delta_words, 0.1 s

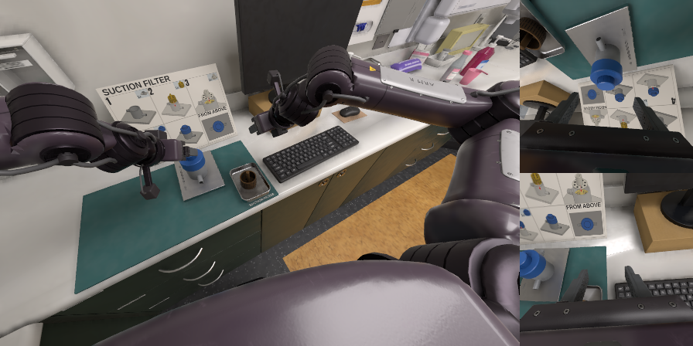R 6 345 454, -36 71 61, 86 -1 51, 60. L -235 352 344, -2 74 67, -100 0 -3, 90. Base. Camera 548, 0 79 61, 100 0 0

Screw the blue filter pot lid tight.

R right 0 tipaway 0 L right 1 down 1 tipaway 0 B500500500
